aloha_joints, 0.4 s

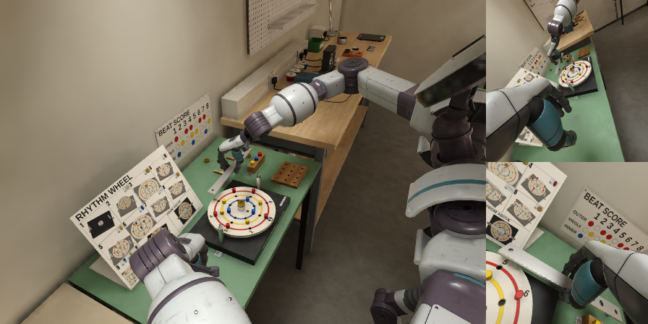R joints 116 45 -103 103 50 -62 73, 804 -156 108, 0 -1 -100, 100 -2 0, 24, tips 22 36 153, 33 80 154, 9 81 154. L joints 96 83 -69 112 112 -62 -43, 597 387 214, 1 0 -100, -42 91 0, 42, tips 22 -27 153, 34 -89 154, 9 -89 154. Torso joints 444. Base. Camera 246 748 923, 39 -70 -60, -89 -46 -4
[1.675, 1.445, -1.202, 1.954, 1.950, -1.086, -0.743, 0.36, 0.022, -0.027, 0.153, 0.034, -0.089, 0.154, 0.009, -0.089, 0.154, 2.020, 0.778, -1.796, 1.800, 0.864, -1.086, 1.273, 0.20, 0.022, 0.036, 0.153, 0.033, 0.080, 0.154, 0.009, 0.081, 0.154, 0.444, 0.000, 0.000, 0.000]

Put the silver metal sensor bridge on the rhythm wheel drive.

[1.674, 1.446, -1.202, 1.954, 1.949, -1.084, -0.744, 0.36, 0.022, -0.026, 0.153, 0.034, -0.089, 0.154, 0.009, -0.090, 0.154, 2.045, 0.718, -1.777, 1.953, 0.854, -1.239, 1.415, 0.08, 0.025, 0.065, 0.142, 0.031, 0.064, 0.149, 0.008, 0.066, 0.148, 0.445, 0.000, 0.000, 0.000]
